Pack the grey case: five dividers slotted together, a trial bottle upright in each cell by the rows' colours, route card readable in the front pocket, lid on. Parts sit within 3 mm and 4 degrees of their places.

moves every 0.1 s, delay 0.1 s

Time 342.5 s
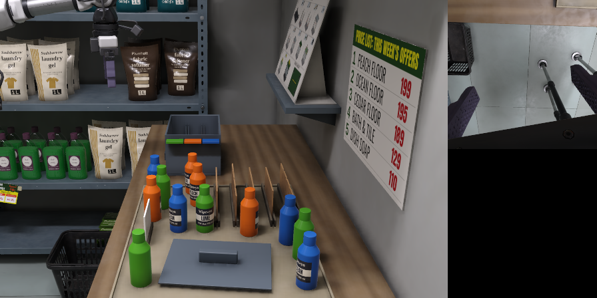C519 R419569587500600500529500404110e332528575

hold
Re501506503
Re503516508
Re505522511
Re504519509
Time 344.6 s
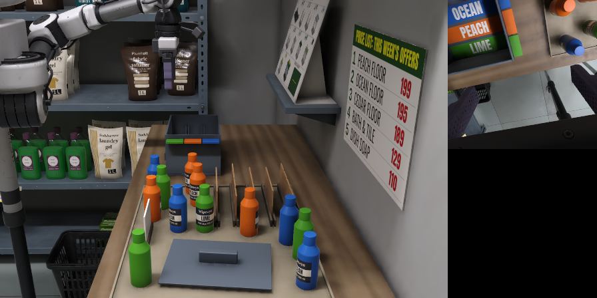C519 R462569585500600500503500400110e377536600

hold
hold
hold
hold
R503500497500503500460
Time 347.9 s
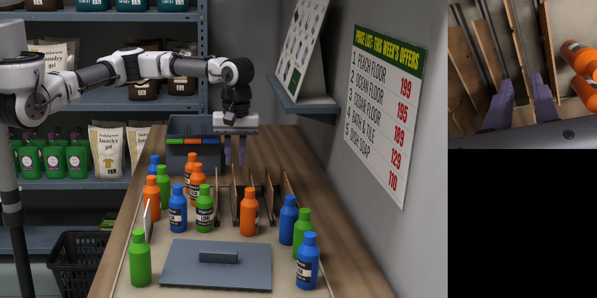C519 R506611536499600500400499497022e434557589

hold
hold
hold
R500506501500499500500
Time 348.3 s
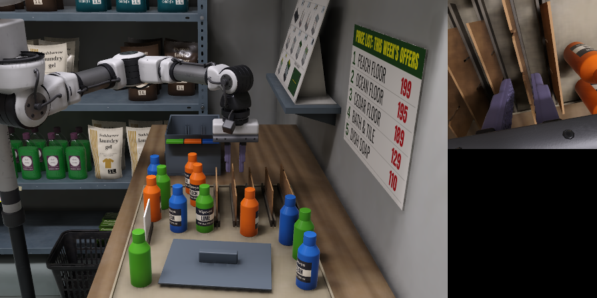C519 R506614536500600500400500497022e434559590

R499514501
R499519500
R500520500
R500517500
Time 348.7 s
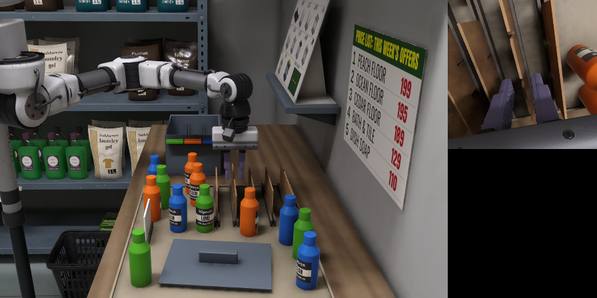C519 R506620536500600500400500497022e434562590

R500513500e500504500
hold
R500502500
hold
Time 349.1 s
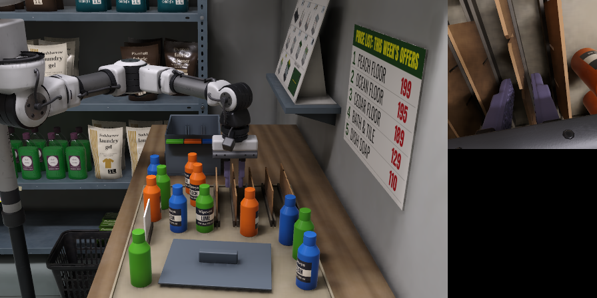C519 R506625536500600500400500497022e434564590

R500500500500500500478
hold
hold
hold
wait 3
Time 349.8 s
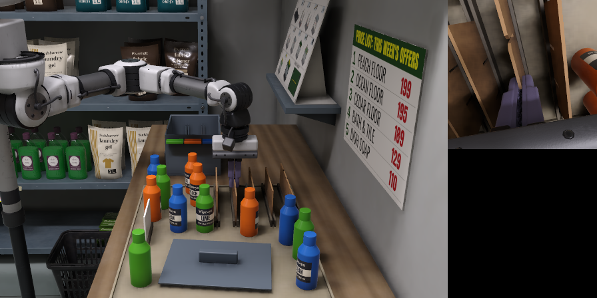C519 R506624536500600500400500497003e434564590

hold
R500496500
R500489500
R499481500
R499474500
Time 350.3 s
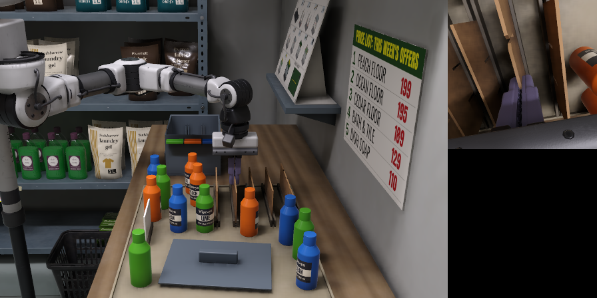C519 R506621536500600500400500497002e434563590

R500464500e501480498
R501454500e501474497
R499450503e498474498
R495453510e493477501
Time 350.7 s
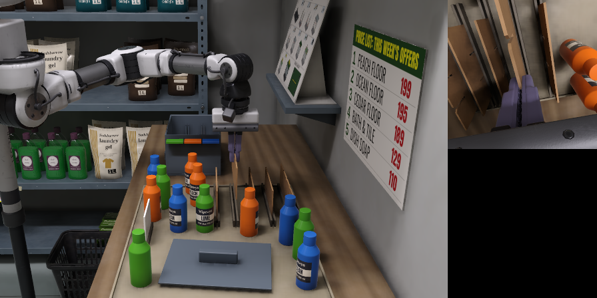C519 R506604536500600500400500497002e434555589

R490463522e484484507
R484476536e473492514
R480487546e464496518
R479494550e462497517
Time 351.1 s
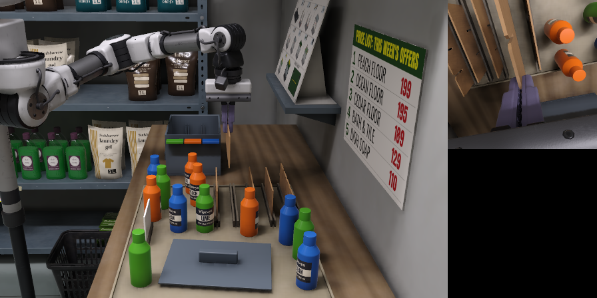C519 R501590548500600500400500497002e427548593

R478499550e459490514
R478500550e459491512
R478500550e464498510
R478500551e466504509
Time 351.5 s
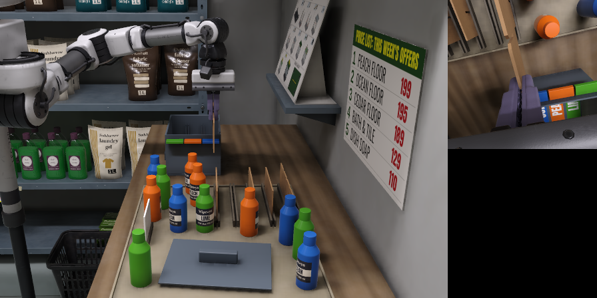C519 R491589570500600500400500497002e409545599

R478501551e468504507
R478501550e469506506
R478501550e473505504
R479500551e475504503
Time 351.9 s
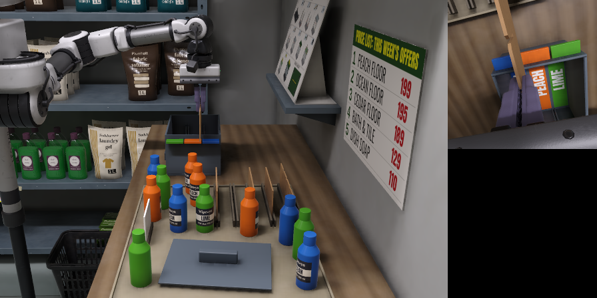C519 R481589592500600500400500497002e395548602

R479501550e479504502
R479502548e481503501
R482503540e484502500
R488502528
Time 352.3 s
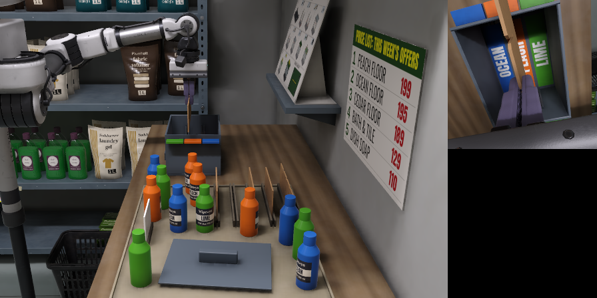C519 R472590613500600500400500497002e385549603

R494502516
hold
R499500501
hold
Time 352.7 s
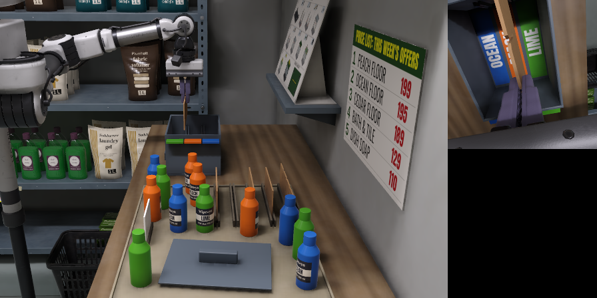C519 R469591619500600500400500497002e382550603

hold
hold
R501505499
R500510499
R500514499
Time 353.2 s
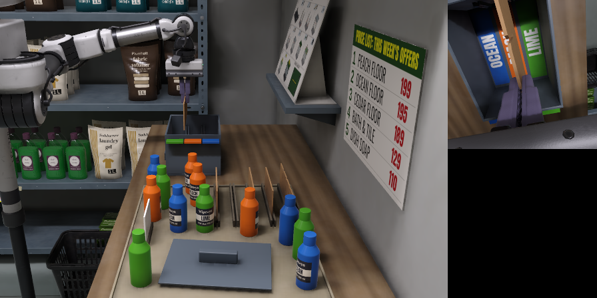C519 R469591619500600500400500497002e382551603

R500516500
R500519500
R500522500e497510501
R500523500e497510501
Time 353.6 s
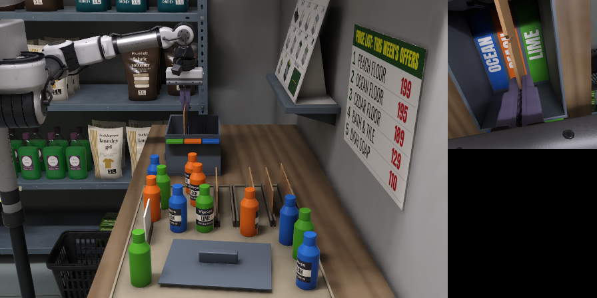C519 R469598619500600500400500497002e382555604

R500523500e498511501
R500526500e498513501
R500531500e497515500
R500533500e496515500
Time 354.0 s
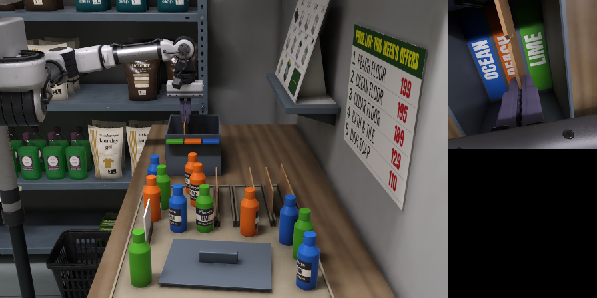C519 R469609619500600500400500497002e381560604

R500532500
R500526500
R500521500
R500510500
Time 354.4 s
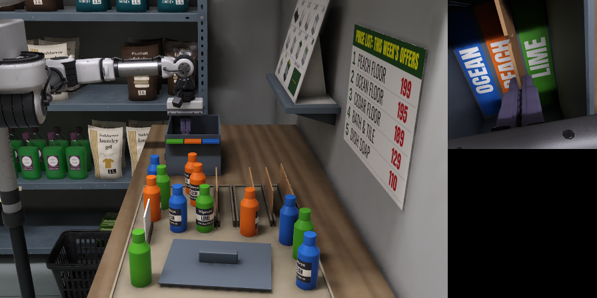C519 R469623619500600500400500497002e380566604

R500503500
hold
hold
R500500500500500500514
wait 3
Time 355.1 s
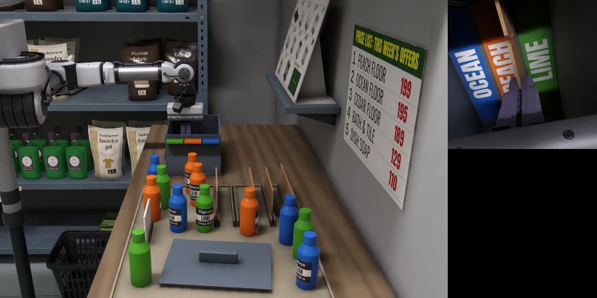C519 R469625619500600500400500497002e380568604

hold
hold
R500496500
R500489500
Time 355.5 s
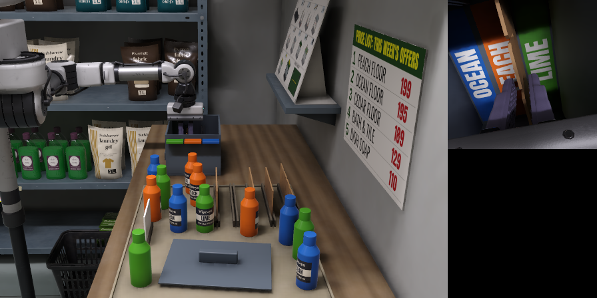C519 R469625619500600500400500497016e380568604

R501479498
R504467495
R510461488500501500506e510478500
R519461479e516475499
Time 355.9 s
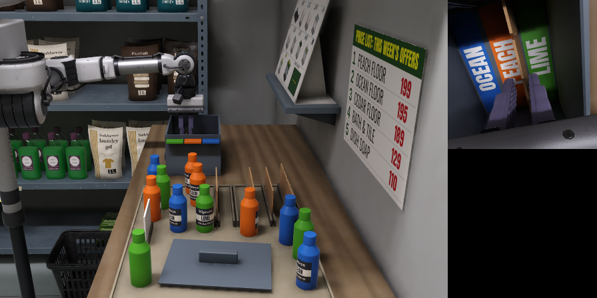C519 R470616618500600500400500497016e381564604

R526467470500500500500
R531475464
R534483460
R535490459e535492495
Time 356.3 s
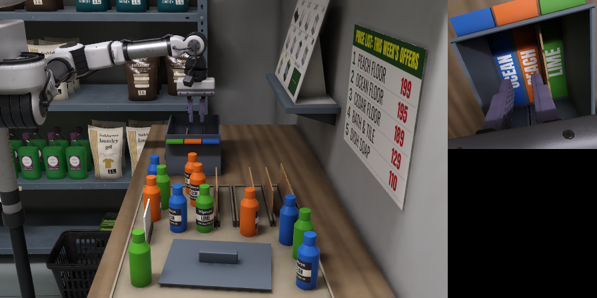C519 R480602606500600501400500497022e391556604

R535494459e536492493
R535497459e537494491
R536499459e539498489
R536500459e541497486
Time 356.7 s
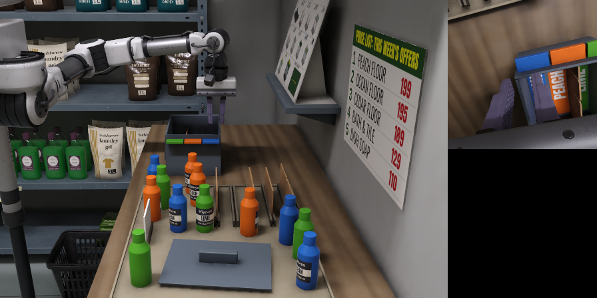C519 R496599588500600500400500497022e407552601

R535500458
R535500458
R536500459
R536500459e539498476
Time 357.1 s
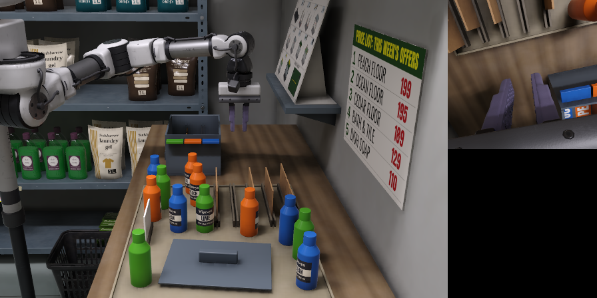C519 R512598570500600500400500497022e426552594

R536500458e538497473
R535500458e538498470
R535504459e536501468
R534509460e535504466
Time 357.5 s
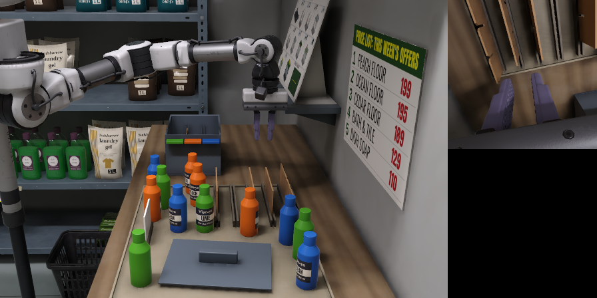C519 R527598552500600500400500497022e443551582

R528517467e528508471
R518527479e516513483
R509530491
R503525498
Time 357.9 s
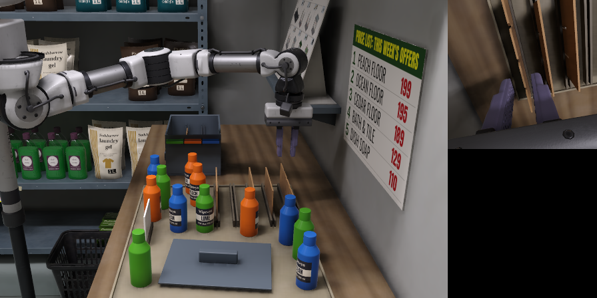C519 R539606538500600500400500497022e455555570

R500516499
R499507500
hold
hold
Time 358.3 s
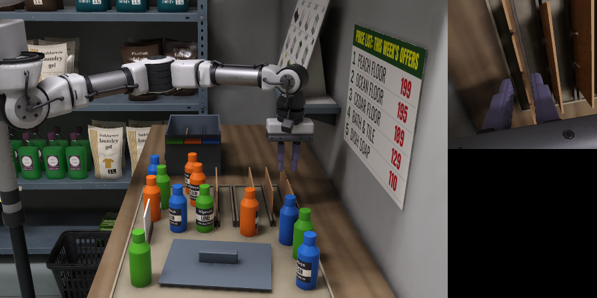C519 R540613537500600501400500497022e456559570

R500507500
R500515500
R500521500
R500522500e499507501
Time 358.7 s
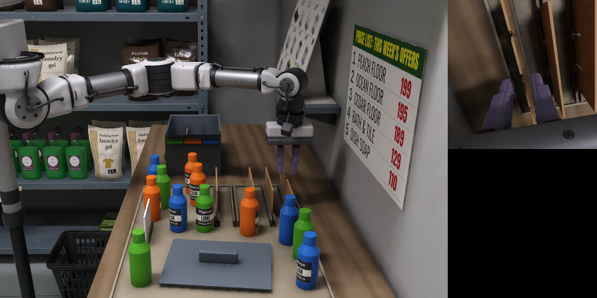C519 R540617537500600500400500497022e456561570

R499518500e501506502
R500512501
R500507500
hold
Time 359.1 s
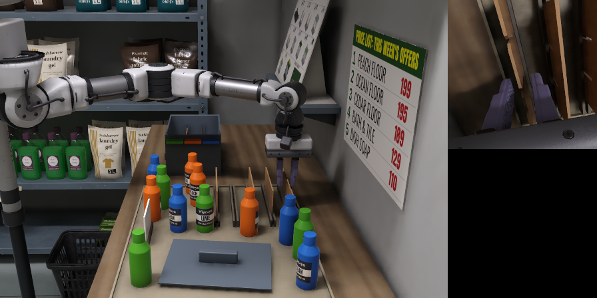C519 R540624537500600500400500497022e456564570

hold
R500499500500499500478
hold
hold
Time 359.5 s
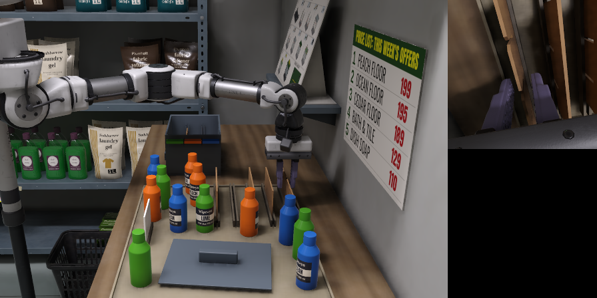C519 R540625537500600500400500496022e456564570

hold
hold
hold
R500499500
R500493500
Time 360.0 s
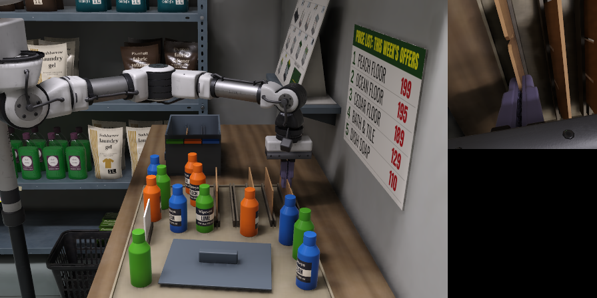C519 R540625537500600500400500496002e456564570

R500486500
R500477501
R500470501
R500459500e501478497
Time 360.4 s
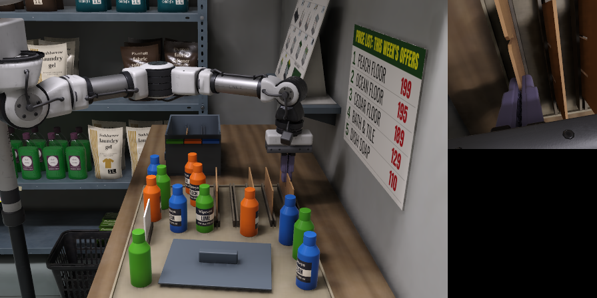C519 R540619537500600500400500496002e456562570

R499452500e500472496
R496451504e497474499
R490457510e491478506
R480469523
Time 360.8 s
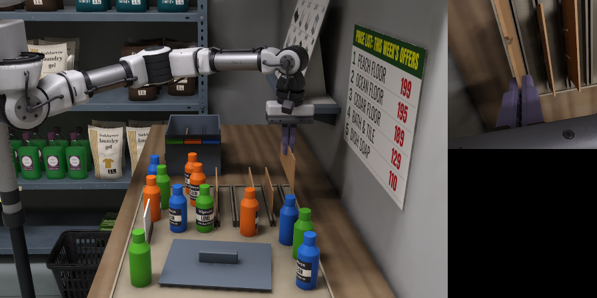C519 R539600538501600501400501496002e455552569

R471480534
R466490539
R464496541e464498532
R465499542e461499530
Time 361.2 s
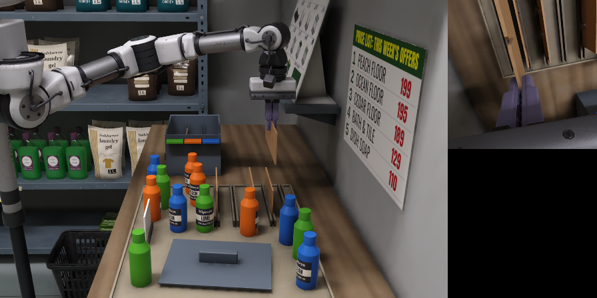C519 R528590551501600501400501496002e444547580

R466500542e463500526
R467500543e463502523
R468500544e464502520
R469500544e465501517
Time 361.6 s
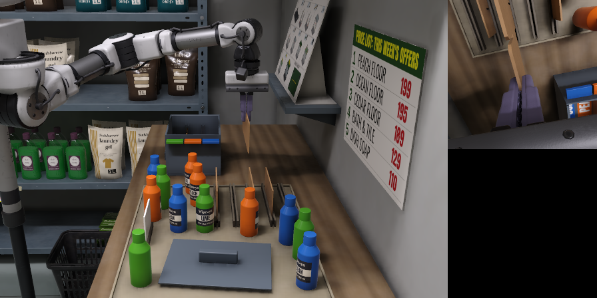C519 R513589569501600500400501496002e427547592

R470500544e465502515
R470500545e466504513
R471500547e469502510
R472501547e471502508
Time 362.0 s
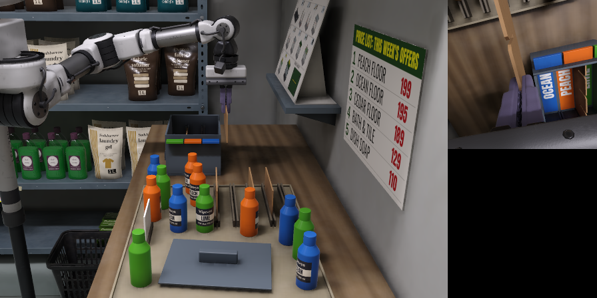C519 R499589589501600500400501496002e411549599

R474501547e473504507
R476501546e477503505
R478502543e480501503
R484503533
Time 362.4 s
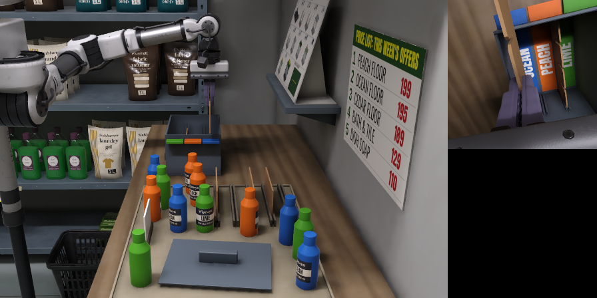C519 R487590609500600500400500496002e399550602

R490502521
R495502510
R499501503
hold
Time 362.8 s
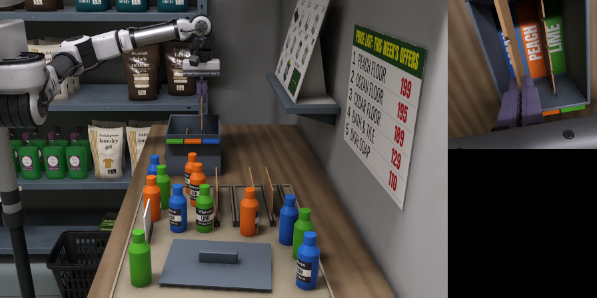C519 R482591619500600500400500496002e395551603

hold
R501504500500501500500
R501510500
R501514499
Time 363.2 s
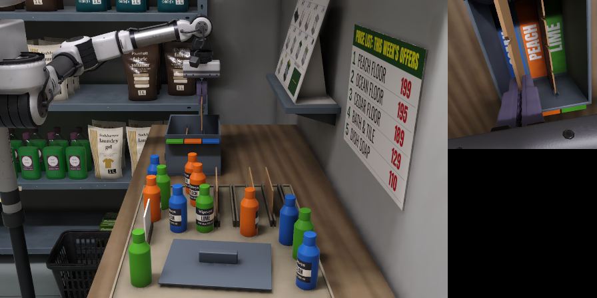C519 R482592620500600500400500497002e395551603

R500516499
R500519500
R500521501e496507501
R500522500e496508501
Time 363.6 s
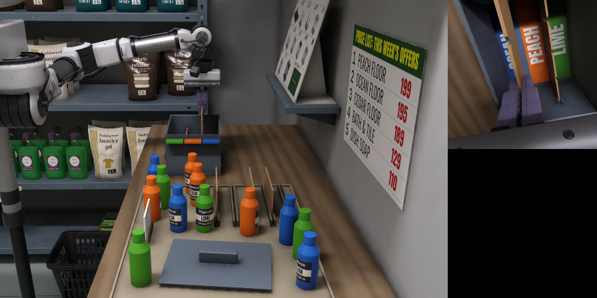C519 R482600619500600500400500497002e395555603

R500523500
R500527500
R500532500
R500534500e498516502
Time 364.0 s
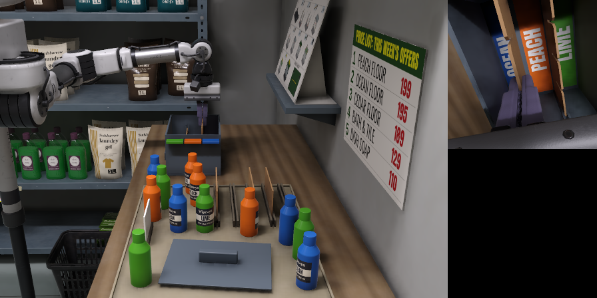C519 R482611619500600500400500497002e394560604

R500532500e498513500
R500527500
R500520500
R500510500
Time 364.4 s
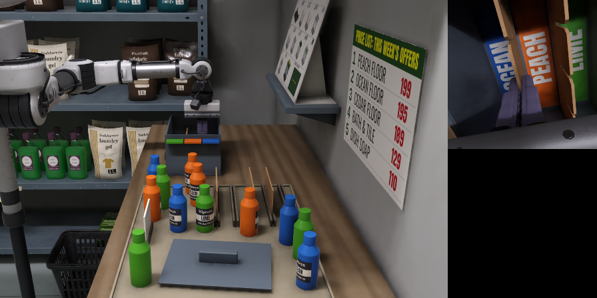C519 R482624619500600500400500497002e393567604

hold
hold
R500500500
R500500500500500500514
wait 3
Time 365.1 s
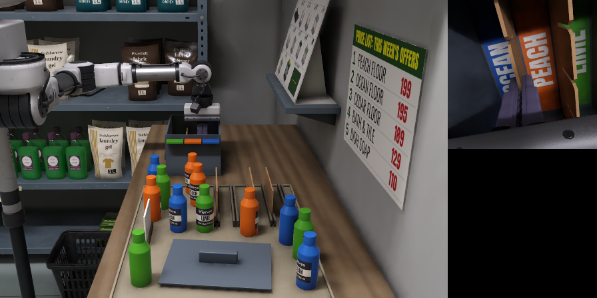C519 R482626619500600500400500497002e393568604

hold
hold
R500499500
R500493500
R500484499
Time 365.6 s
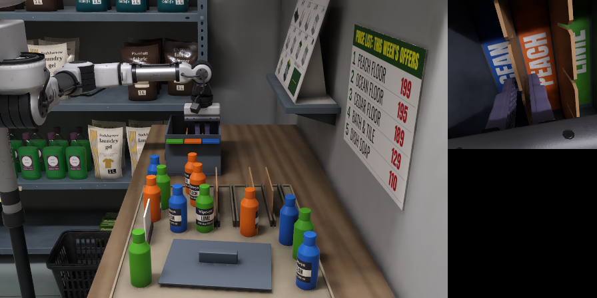C519 R482625619500600500400500497016e393568604

R501473495
R502464488501500500506e502481500
R504464474e502479499
R506469461e505483499
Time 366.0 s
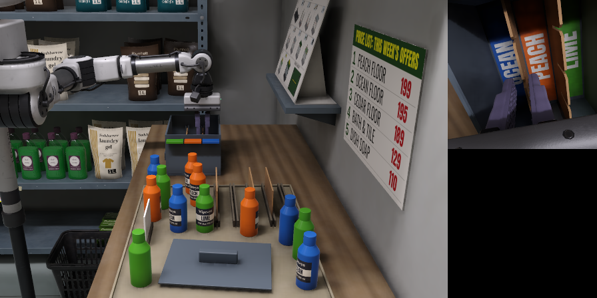C519 R483615617500600501400500497016e394563604

R507478452e508489498
R508485449499500500500e511490498
R507494447e512496498
R508496446e514498498
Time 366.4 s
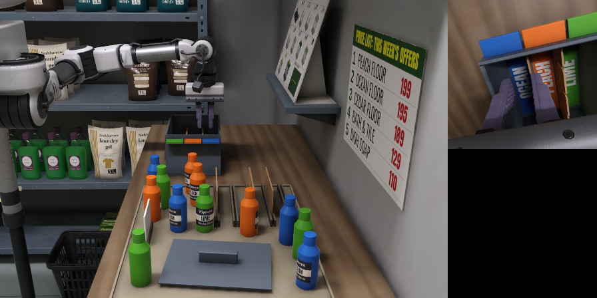C519 R486604597500600501400500497022e396557603

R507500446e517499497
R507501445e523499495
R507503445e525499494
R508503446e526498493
